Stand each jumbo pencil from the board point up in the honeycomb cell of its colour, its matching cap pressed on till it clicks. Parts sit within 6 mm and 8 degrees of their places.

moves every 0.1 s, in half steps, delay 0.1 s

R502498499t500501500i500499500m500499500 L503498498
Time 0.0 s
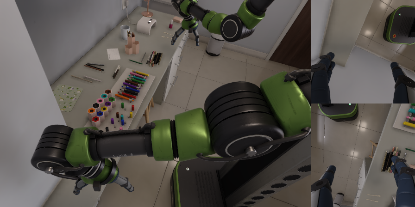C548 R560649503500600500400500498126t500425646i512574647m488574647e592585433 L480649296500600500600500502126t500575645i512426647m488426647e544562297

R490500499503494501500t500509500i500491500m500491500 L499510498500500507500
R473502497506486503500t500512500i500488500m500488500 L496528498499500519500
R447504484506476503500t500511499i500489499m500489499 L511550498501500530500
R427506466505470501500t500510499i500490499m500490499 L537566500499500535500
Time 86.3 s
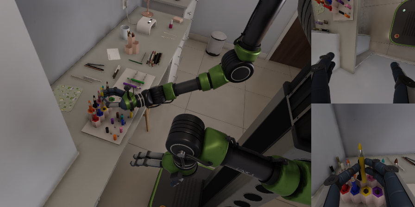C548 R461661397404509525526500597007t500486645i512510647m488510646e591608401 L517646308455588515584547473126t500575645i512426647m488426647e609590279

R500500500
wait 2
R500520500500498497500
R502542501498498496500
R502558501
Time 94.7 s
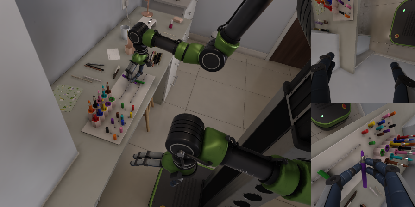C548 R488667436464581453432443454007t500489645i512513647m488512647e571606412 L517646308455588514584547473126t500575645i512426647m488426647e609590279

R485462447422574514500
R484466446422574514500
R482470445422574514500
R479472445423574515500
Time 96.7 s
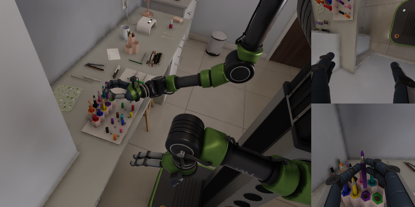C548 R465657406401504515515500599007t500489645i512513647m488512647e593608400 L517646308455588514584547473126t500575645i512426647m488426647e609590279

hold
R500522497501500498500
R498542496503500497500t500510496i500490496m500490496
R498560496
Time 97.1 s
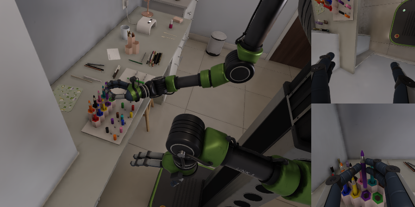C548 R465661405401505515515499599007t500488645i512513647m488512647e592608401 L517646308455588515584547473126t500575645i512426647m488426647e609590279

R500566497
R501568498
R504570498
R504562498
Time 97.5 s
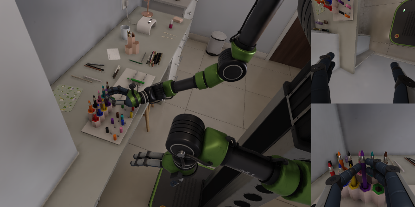C548 R465671405401505515515499599007t500488645i512513647m488512647e584608402 L517646308455588515584547473126t500575645i512426647m488426647e609590279

R503548500t500507497i500492497m500493497
R501530498t500502499i500497499m500497499
R500516500t500499500i500501500m500501500
Rt500498500i500502500m500502500
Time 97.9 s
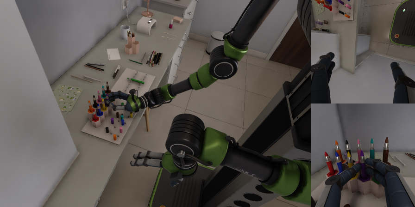C548 R465676405401505515515499599010t500487645i512514647m488513647e577607403 L517646308455588514584547473126t500575645i512426647m488426647e609590279

Rt500497500i500504500m500503500
Rm500503500
Rt500497500i500502500
hold
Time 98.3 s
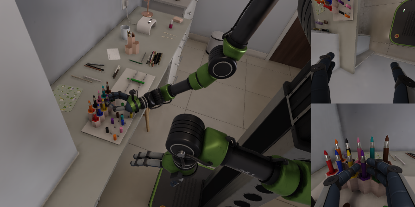C548 R465677405401506515515499599017t500483645i512517647m488516647e577607403 L517646308455588515584547473126t500575645i512426647m488426647e609590279

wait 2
R520488501
R537476506500500497500
R555466522497502482500
R564460540493504465500
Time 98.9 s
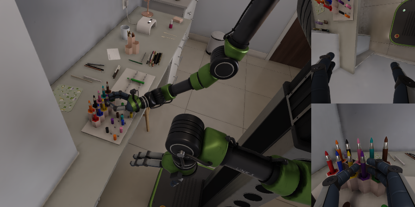C548 R467675405401506515515499599017t500483645i512517647m488517647e585608402 L517646308455588515584547473126t500575645i512426647m488426647e609590279

R563458558489506448500
R560460574487510436500
R553466586485512426500
R548474603483514413500
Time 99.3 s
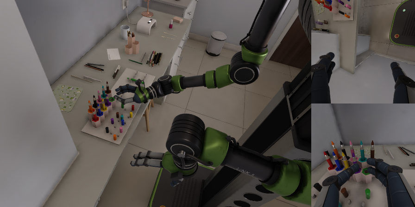C548 R477670413407533515516500599017t500483645i512517647m488517647e602607396 L517646308455588515584547473126t500575645i512426647m488426647e609590279

R546484620482516402500
R548496637481518394500
R545506646480518389500
R541518647480518387500
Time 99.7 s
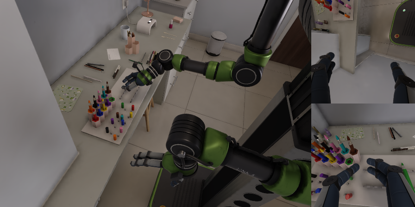C548 R484668430434573515522500598017t500483645i512517647m488517647e595608398 L517646308455588515584547473126t500575645i512426647m488426647e609590279

R532526642478518388500
R526540629479516394500
R518552614481514404500
R514558587487508427500
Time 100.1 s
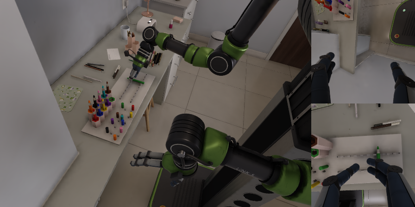C548 R490676453491599507530496595017t500483645i512517647m488517647e569605416 L517646308455588515584547473126t500575645i512426647m488426647e609590279

R511558557491504455500
R509546529496502478500
hold
hold
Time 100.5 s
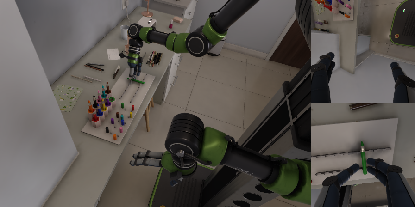C548 R492683460510599503531494595017t500483645i512517647m488517647e557598426 L517646309455588514584547473126t500575645i512426647m488426647e609590279

hold
R500500500
hold
hold
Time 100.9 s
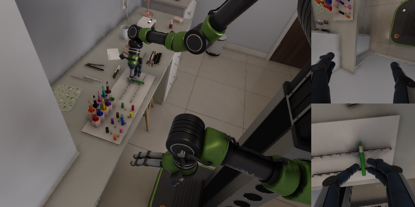C548 R492684461511599503531493595017t500483645i512517647m488517647e556598427 L517646308455588514584547473126t500575645i512426647m488426647e609590279

R500510500
R502526501501500498500
R502534501
R500534500
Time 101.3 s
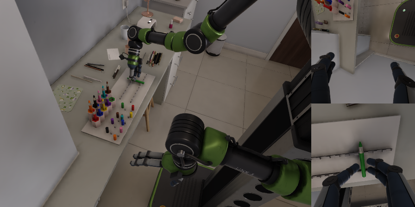C548 R492686461511599504531493595017t500483645i512517647m488517647e555597428 L517646308455588514584547473126t500575645i512426647m488426647e609590279

R500522500
R501512498t500502500i500498500m500497500
Rt500505500i500495500m500494500
R501502498i500495500
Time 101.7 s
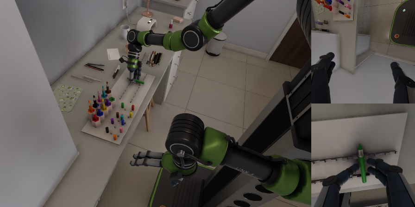C548 R492690461512599504531493595015t500484645i512516647m488515647e553596429 L517646308455588514584547473126t500575645i512426647m488426647e609590279

R501502498t500502500i500495500m500494500
Rt500499500i500494500m500498500
Rt500503499i500498499m500497499
Rt500508497i500497498m500495497
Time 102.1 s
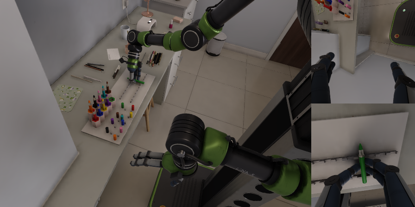C548 R492690461512599504531493595010t500485646i512511647m488512647e553596429 L517646308455588514584547473126t500575645i512426647m488426647e609590279

Rt500512495i500494497m500492496
Rt500512495i500492497m500491496
hold
hold
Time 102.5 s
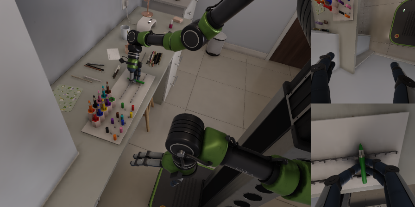C548 R492690461512599504531493595008t500487645i512512647m488511647e553596429 L517646308455588514584547473126t500575645i512426647m488426647e609590279

R501478498
R501456493500500503500
R497426476502500513500
R496404456506498527500
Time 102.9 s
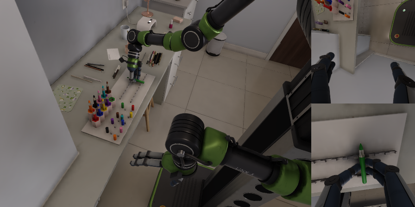C548 R491686460510599504531493595007t500487645i512512647m488511647e556598426 L517646309455588514584547473126t500575645i512426647m488426647e609590279

R494396434515498550500
R491398413522496572500
R487408393527496590500
R482416381528496602500
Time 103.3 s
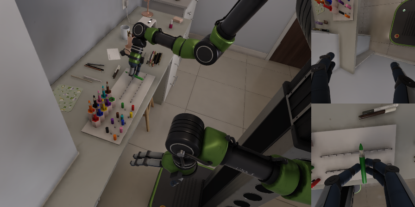C548 R489673451486598511532494595007t500487645i512512647m488511647e577607410 L517646308455588514584547473126t500575645i512426647m488426647e609590279

R473428373530496606500
R469440372530496609500
R466456380531496604500
R467472394528498599500
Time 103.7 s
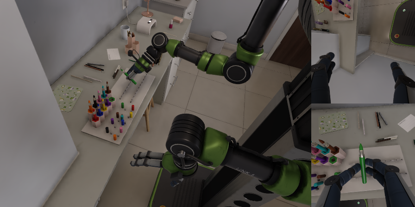C548 R483662432437574523532497595007t500487645i512512647m488511647e602607395 L517646308455588514584547473126t500575645i512426647m488426647e609590279

R467486410526500589500
R464500426524500579500
R460510439522500572500
R456518453520502560500
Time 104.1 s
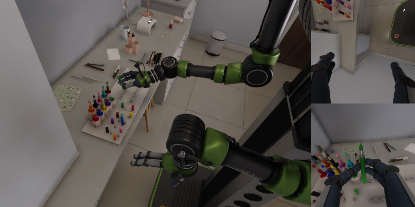C548 R476658417409529529531500595007t500487645i512512647m488511647e607607396 L517646308455588515584547473126t500575645i512426647m488426647e609590279

R450522472514502542500
R454520486
R467514495504502511500
R481506497
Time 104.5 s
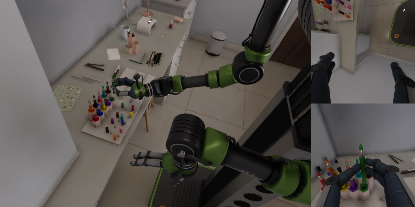C548 R469661413406511531532500595007t500487645i512512647m488511647e598608399 L517646308455588514584547473126t500575645i512426647m488426647e609590279

hold
hold
hold
Rt500510496i500491496
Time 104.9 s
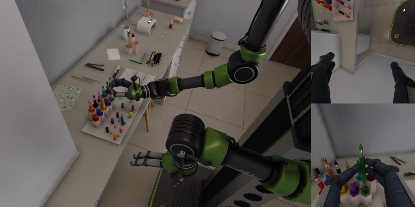C548 R468661413406510532532500595007t500487645i512512647m488511647e597608400 L517646308455588515584547473126t500575645i512426647m488426647e609590279

R501510498
R501530498501500498500
R501550498
R500562500
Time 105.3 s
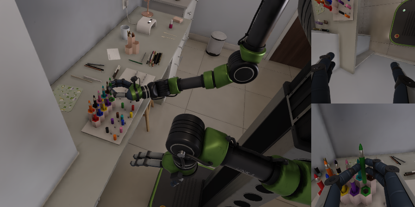C548 R467663413406510532532500595007t500487645i512511646m488511647e595608400 L517646308455588515584547473126t500575645i512426647m488426647e609590279

R500564500
R500560500
R503554500
R503548500
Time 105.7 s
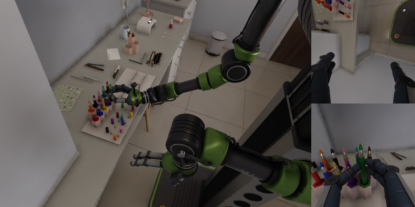C548 R467673413406510532532499595007t500487645i512511646m488511647e587608401 L517646308455588515584547473126t500575645i512426647m488426647e609590279

R503536500t500505498i500495498m500495498
Rt500501500i500499500m500499500
Rt500499500i500501500m500501500
Rt500498500i500503500m500503500
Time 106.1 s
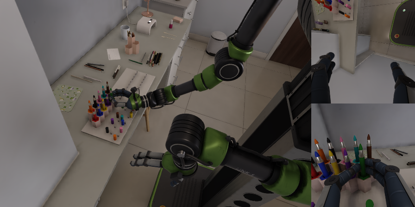C548 R468678413406510532532499595010t500486645i512512647m488512647e582608402 L517646308455588514584547473126t500575645i512426647m488426647e609590279

R500500500t500497500m500503500
Ri500502500
Rt500499500i500502500m500502500
hold
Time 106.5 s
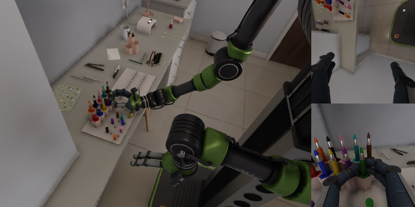C548 R468679413406511532532499595016t500483645i512516647m488516647e582608402 L517646308455588515584547473126t500575645i512426647m488426647e609590279

hold
Rt500499500
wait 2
R515488495502498501500
R529474491506494500500t500498500i500502500m500502500
R542462489517480496500
R546458490531464492500t500499500
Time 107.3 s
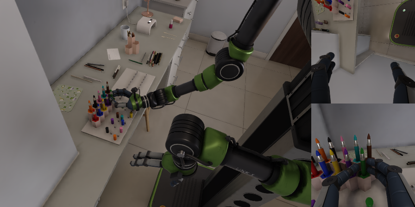C548 R470677412405510530530498595018t500481645i512517647m488517647e588608401 L517646308455588514584547473126t500575645i512426647m488426647e609590279

R542460494547446488500
R534468498560434486500
R527478502567426481500
R521486503571424480500
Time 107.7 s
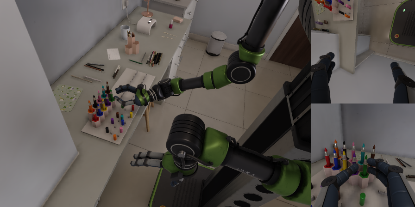C548 R475670410401510506503474597020t500481645i512518647m488518647e595608399 L517646308455588515584547473126t500575645i512426647m488426647e609590279

R518490507572422478500
R515492508572422478500
R511490509571420480500
R506490508571420480500
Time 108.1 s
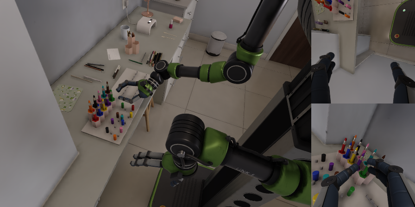C548 R478668410407524473463443574020t500481645i512518647m488518647e591608401 L517646308455588515584547473126t500575645i512426647m488426647e609590279

R503490508571420480500
R500492506571420480500
R499494504571420480500
R497496503571420480500
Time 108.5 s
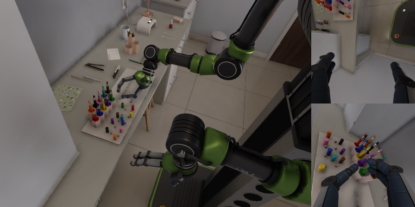C548 R479668411430551449433429521020t500481645i512518647m488518647e582608405 L517646308455588514584547473126t500575645i512426647m488426647e609590279

R496498502570420481500
R494502500570420481500
R493506502570420481500
R493508499572420481500
